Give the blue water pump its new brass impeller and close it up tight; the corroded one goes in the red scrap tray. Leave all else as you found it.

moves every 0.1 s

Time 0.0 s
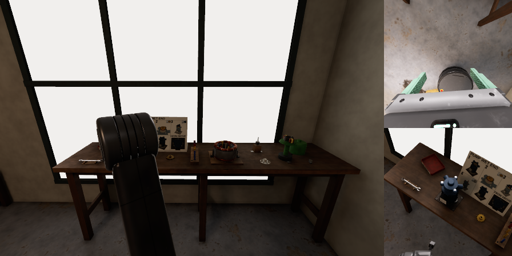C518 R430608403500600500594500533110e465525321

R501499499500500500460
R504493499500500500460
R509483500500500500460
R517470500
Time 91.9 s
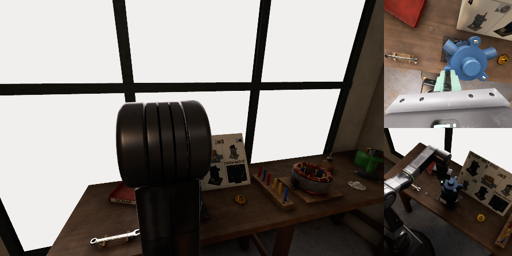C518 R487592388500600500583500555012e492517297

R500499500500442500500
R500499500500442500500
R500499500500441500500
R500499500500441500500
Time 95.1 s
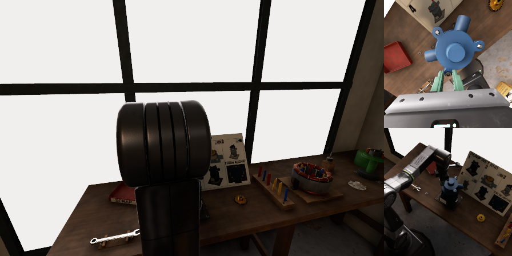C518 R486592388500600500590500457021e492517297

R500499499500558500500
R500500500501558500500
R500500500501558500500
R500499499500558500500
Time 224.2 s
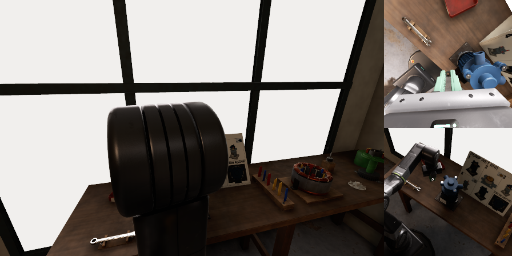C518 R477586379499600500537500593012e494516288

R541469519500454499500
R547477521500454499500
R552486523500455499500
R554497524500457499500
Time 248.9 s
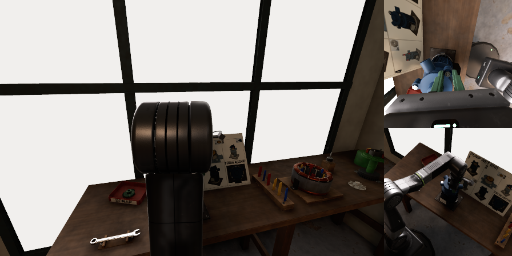C518 R510593393500600500549500413021e495518303

R500499500500442500500
R500500500500442500500
R500500499500442500500
R500500499500442500500
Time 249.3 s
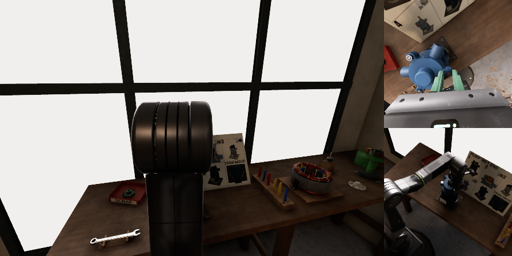C518 R510593393500600500598500481021e495518303

R500499499500441500500
R500499500500441500500
R500499499500442500500
R500500499500442500500
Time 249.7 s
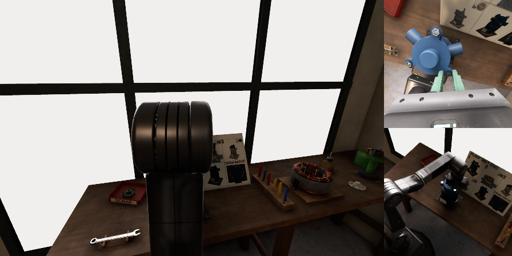C518 R510592393500600500577500564021e495518303

R500500499500442500500
R500500500500442499500
R500499500501442499500
R499499499500442500500
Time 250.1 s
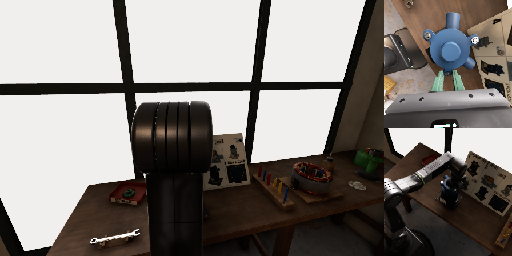C518 R510592393500600500501500600021e495518303

R500500499500442500500
R500500500500442500500
R500499499500442500500
R500499499500446500479
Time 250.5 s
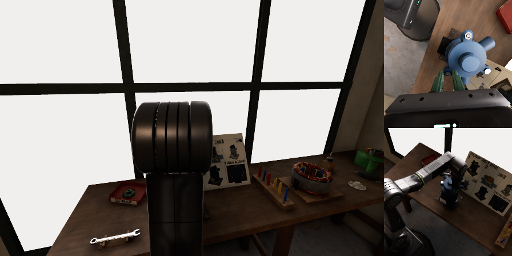C518 R510592393500600500425500566021e495518303

R500500499500466500500
R500500499500488500500
R500500499500498500500
hold
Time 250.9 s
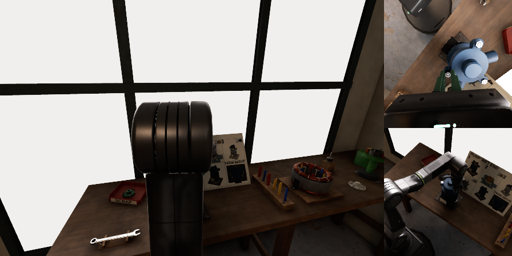C518 R510593393500600500413500549012e495518303

hold
R500500499500504500500
R500500499500525500500
R500500499500546500500
R500500499500556500500
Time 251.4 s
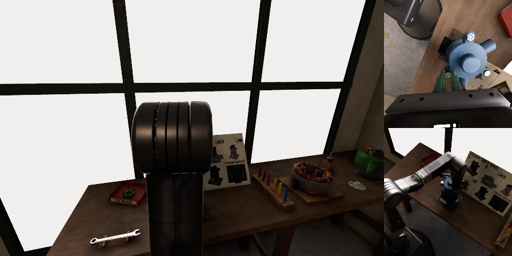C518 R510593393500600500428500569012e495518303

R500500499500558500500
R500500499500559500500
R500500499500559500500
R500500499500558500500
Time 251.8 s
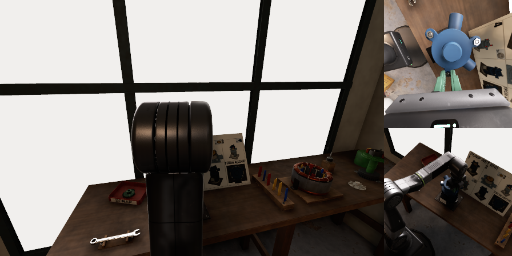C518 R510593393500600500517500598012e495518303

R500500499500558500500
R500500499500559500500
R500500499500559500500
R500500499500558500500
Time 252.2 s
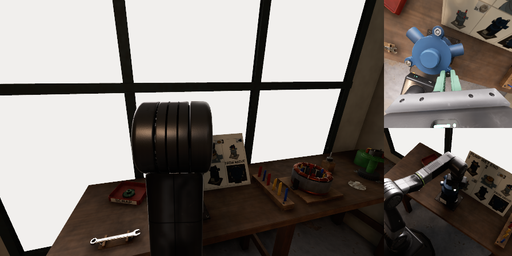C518 R510593393500600500587500550012e495518303

R500500498500558500500
R500500498500558500500
R500500498500559501500
R499500498500559500500
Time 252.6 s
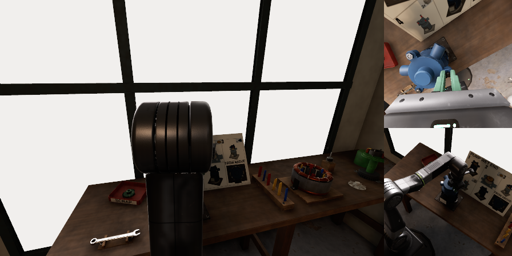C518 R510593393500600500594500465012e495518303

R499500498500558500500
R499500498500558501500
R499500499500559501500
R499500499500559500500
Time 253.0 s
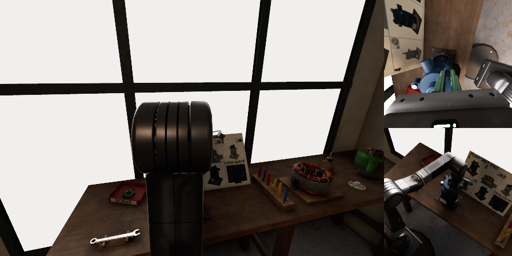C518 R510593393500600500533500406012e495518303

R499500499500558500500
R499500499500558500500
R499500499500554500500
R499500499501534500500
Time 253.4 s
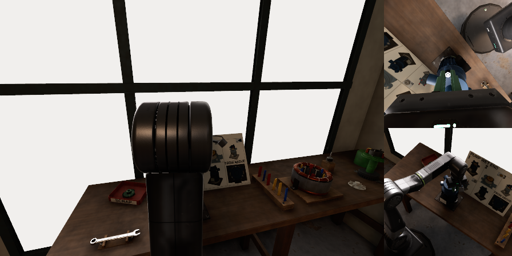C518 R510593393500600500451500413012e495518303

R499500499501513500500
hold
hold
R499500499500500501514
